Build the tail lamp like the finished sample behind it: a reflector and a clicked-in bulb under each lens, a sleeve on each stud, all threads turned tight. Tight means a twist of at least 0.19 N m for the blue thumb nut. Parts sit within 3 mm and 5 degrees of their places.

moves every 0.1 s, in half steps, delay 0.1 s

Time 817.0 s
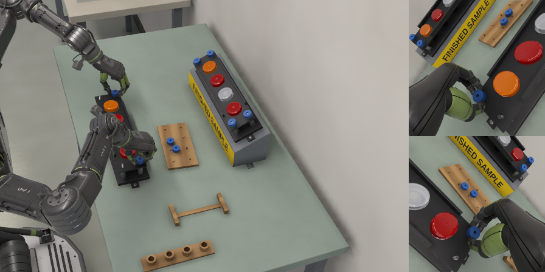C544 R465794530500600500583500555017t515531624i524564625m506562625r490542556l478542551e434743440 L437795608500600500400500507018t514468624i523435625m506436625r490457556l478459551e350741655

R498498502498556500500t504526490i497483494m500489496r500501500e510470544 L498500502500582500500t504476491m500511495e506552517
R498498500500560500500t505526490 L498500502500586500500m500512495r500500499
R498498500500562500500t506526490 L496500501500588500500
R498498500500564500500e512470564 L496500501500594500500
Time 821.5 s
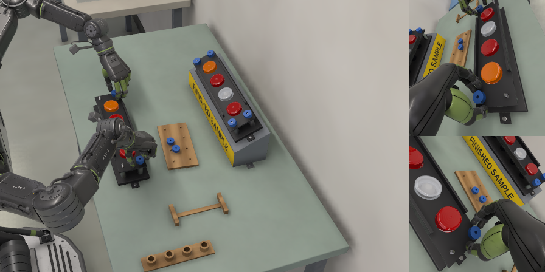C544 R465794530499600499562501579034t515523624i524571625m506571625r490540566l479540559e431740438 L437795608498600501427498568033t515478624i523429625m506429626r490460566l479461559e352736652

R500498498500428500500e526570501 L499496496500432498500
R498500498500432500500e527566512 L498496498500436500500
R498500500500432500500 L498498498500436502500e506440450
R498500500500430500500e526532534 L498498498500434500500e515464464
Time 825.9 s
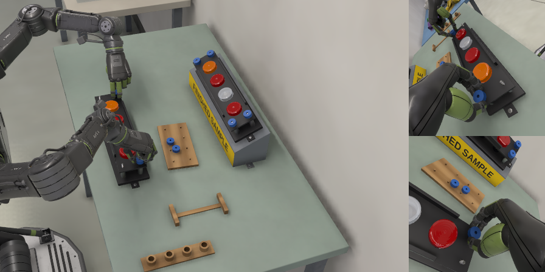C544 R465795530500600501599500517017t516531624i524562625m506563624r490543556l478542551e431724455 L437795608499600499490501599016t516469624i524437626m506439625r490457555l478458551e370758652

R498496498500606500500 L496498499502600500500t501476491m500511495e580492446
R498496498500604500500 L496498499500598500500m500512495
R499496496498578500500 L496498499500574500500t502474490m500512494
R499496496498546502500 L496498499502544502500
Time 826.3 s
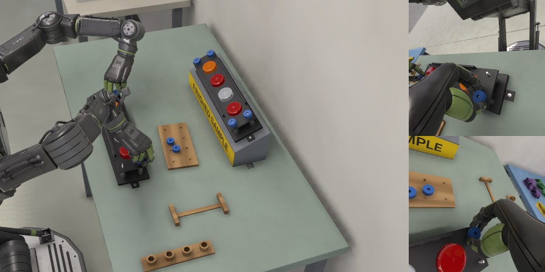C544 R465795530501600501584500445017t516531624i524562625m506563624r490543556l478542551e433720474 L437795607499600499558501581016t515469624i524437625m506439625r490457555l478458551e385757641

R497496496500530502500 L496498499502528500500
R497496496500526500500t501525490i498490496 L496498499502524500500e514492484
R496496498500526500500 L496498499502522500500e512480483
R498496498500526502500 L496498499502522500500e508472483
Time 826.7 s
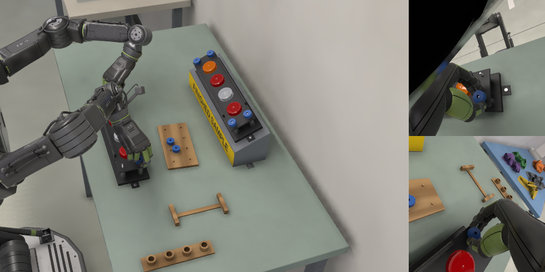C544 R465795530501600501571500429017t516531624i523561625m506563624r490543556l478542551e433720478 L437795607499600499573501568016t515469624i524437625m506439625r490457555l478458551e388756638

R497496496500524502500 L496498499500524500500e509468481
R497496496500524502500 L496498499500524500500e509468479
R497496496500538502500 L496498499502534500500e512456467
R497496496502562502500e499502542 L496498499500556498500e517434448
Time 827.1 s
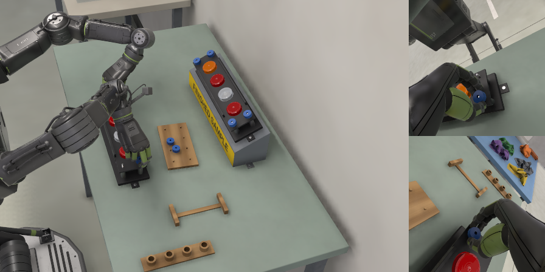C544 R465795531501600500556500417017t515531624i523561624m506563624r490543556l478542551e434720482 L437795607499600499584502554016t515469624i524437625m506439625r490457555l478458551e389750634

R497496496502572502500t501519494i499492498m500492497 L496498499500568498500t501480493i498512496m500509496e518432440
R496496498500544500500t500507498i500497499m500497499 L496498499500542500500t500493498i499504499m500503499
R496496498500502500500t500499500i500501500m500501500 L496498499502500500500t500501500i500499500m500499500
R496496498500450502500t500498500i500504500m500503500 L496498501502452500500t500503500i500497500m500497500
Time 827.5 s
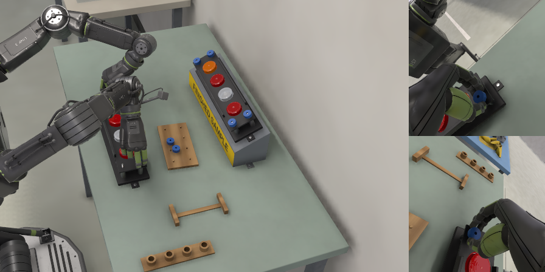C544 R465795530501600500520500402019t515529624i524561625m506563624r490543556l478542551e434721489 L437795607499600500598501520018t515470624i524437626m506439625r490457555l478458551e392738625

R496496498500410502500t500496500i500506500m500505500e491482446 L496498501502414500500t500504500i500495500m500495500
R496498499500394502500t499495500i500507501m500506501r500500503l501498502 L498498500500396500500t501506500i500493500m500491500r500502504l500502504e458524563
R496498499502390502500t499495500r500499504l501498506 L498498500500394500500t501505500i500495500r500501503l500501503e444532575
R498498500502388502500t499498500r500497505l500499504 L498498500500394500500t500503500m500496500r500502506l501502506e431536578
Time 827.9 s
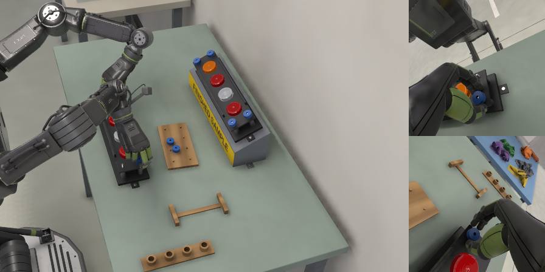C544 R465794530501600500567500426029t516524624i524567625m506568625r490543557l478541552e432719480 L437795608499600500575501566028t515475624i524431626m506433625r490457556l478459551e387741633

R498498500500388500500i500501500m500501500r500498505l500499502 L500496498500394498500t500501500l500501503e422534575
R498500498500390500500i500501500r500499505l500500502 L500498498500394498500t500499500l500500503
R498500498502392500500r500501503e492546392 L500498498500394500500t500499500r500500502l500500502e413492547
R499500496502398500500r500500502 L500496498500402500500r500500502
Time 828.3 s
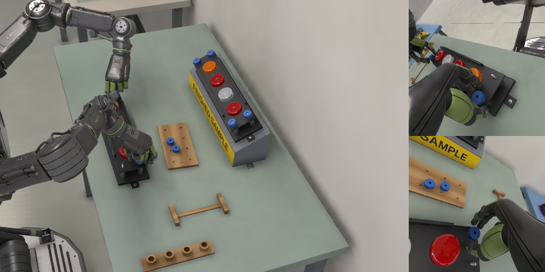C544 R465794530500600500600500501033t515522624i524570625m506570625r490540564l478539556e431723457 L437795608499600500506500600034t515478624i524429626m506429625r490459562l478460557e370746649

R499498496502406500500l500500502 L498496498500408498500r500500502
R500498498500412500500r500500501 L498498498500414498500r500500502l501500501e438468510
R500498500500416500500e505560458 L498496498500420498500r500500502
R500500500502418500500e518576472 L498496498500422500500
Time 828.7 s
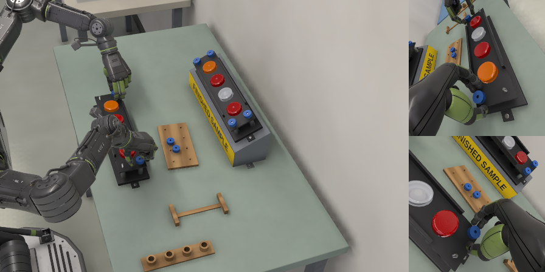C544 R465794530499600500575500567034t515522624i524570626m506571625r490540566l478539559e429734440 L437795608499600500440499580033t515477624i524429626m506429625r490459565l478460558e355741654

R500500498502420500500e524582485 L499496496498424500500l500501501
R500500498500422500500e528576502 L499496496498428500500
R498500498500422500500 L499498496500428500500
R498498500500424498500 L498498498500428500500
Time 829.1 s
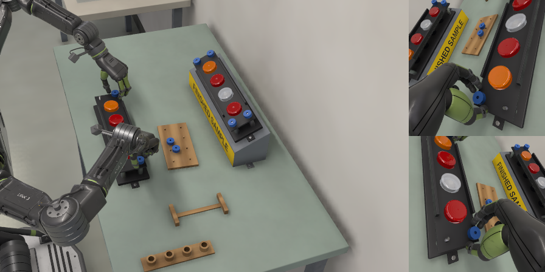C544 R465794530499600500524500597034t515522624i524570626m506571625r490540566l478539559e434750436 L437795608499600500407499536033t515477624i524429626m506429625r490460566l479461560e349728649

R498498500500426498500 L498498500500430502500e517440446
R498498500500424500500 L498498500500428502500e526476469
R498498502500412500500 L500498500500416500500e542500485
R498498502500400500500 L500498500500404500500e560516490
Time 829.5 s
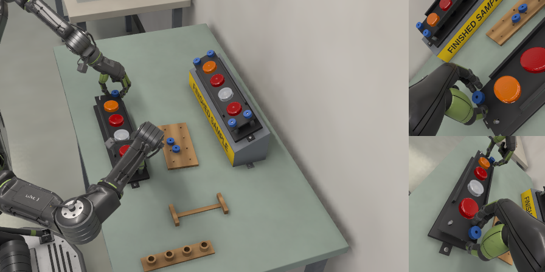C544 R465794530499600500469500595034t515522624i524570626m506571625r490540566l478539559e440755444 L437795607498600500401498483033t515477624i524429626m506429625r490460566l479461560e352715638

R498498502500394500500 L500498502500398500500e576528488
R498500500500392498500 L500498502500396500500e585530479
R496498499500390498500 L498498500500394500500
R496498499498390498500e511484598 L496500498500394502500
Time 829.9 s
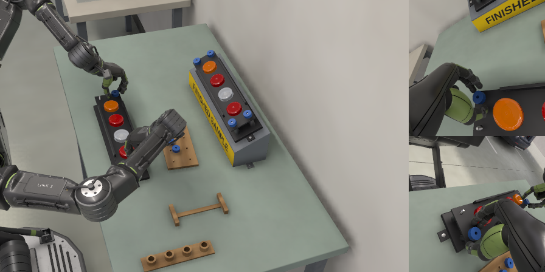C544 R465794530499600501411499546034t515522624i524571626m506571625r490540566l478539559e447757463 L437795608499600500438499421033t515477624i524429626m506429625r490460566l479461560e366720635

R496498499498400498500e497444586 L496500498502406502500
R498496500498414498500e481412572 L496500498502418502500
R498494498498428498500t500507500i500492500m500493500e476416563 L496498499500430500500t500494500i500508500m500507500
R500496498500452500500t500512500i500488500m500488500e482450542 L498498502500452500500t500489500i500512500m500511500
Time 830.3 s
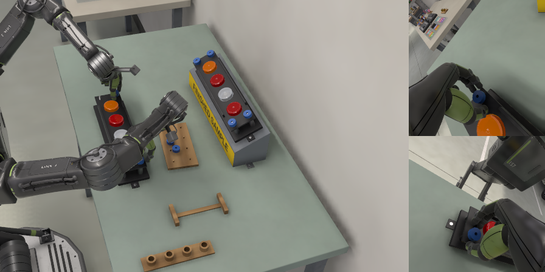C544 R465795530500600500403500474034t515522624i524571626m506571625r490540566l478539559e447747480 L437795607499600500504500400033t515477624i524429626m506429625r490460566l479461560e380720623

R498498500500476500500t500509500i500494500m500492500 L498498500500476500500t500489500i500509500m500511500
R498498500500490500500t501506498i499499499m500500499r500500499l501500500 Lt500495499i499503499m500501499r500500499l500499499
Rt501515494i499496497m500497496r500500497l501500498 L498500498t502485495i498507497m500504497r500500497l501499498
Rt502524491i499491496m499492495 Lt503476490i498513494m500509494l501500497
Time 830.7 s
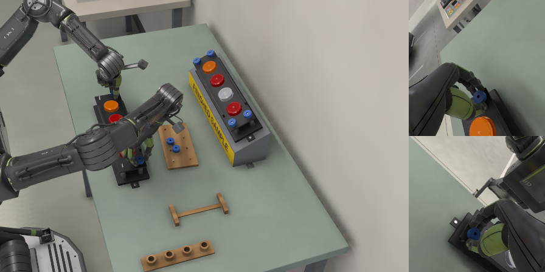C544 R465794530500600500412500452020t516528625i524562626m506563625r490540566l478539559e444740486 L437794608499600500527501404019t515470625i524436626m506437626r490460566l479461559e383721620

Rt501525491i499490497m499491496r500500497l501500497 L498498500t503485495i499510497m500506497r500500497l501500497
Rt501526491i498489497m499489496r500500497 Lt503486495r500500497
Rr500500497l500500498 Li498509497r500500497l500500498
R496498499500528500500t501526490i498489496r500500497l500500498e499498492 L498496500500526500500r500500497l500500498
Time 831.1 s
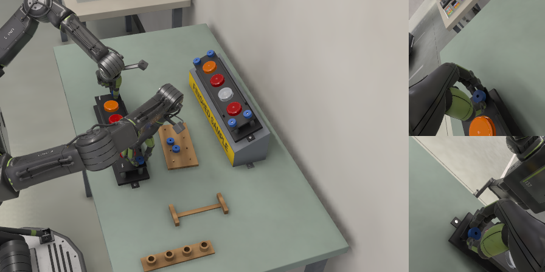C544 R466794530500600500412500452017t516530624i523561625m506562624r490540562l479540556e444740486 L437795608499600500527500404017t515469624i524436625m506437624r490460562l479461556e383721620

R496498499500570498500r500500497l500500498 L498496500498566500500
R496498499500596498500l500501498 L498496500498590500500r500499497l500499498
R496498499500602500500r500501498l500501498e504522420 L498496498500598498500e442500555
R498498500500604500500e502532405 L500496498500598498500t502483494i498511496m500507497l500499498
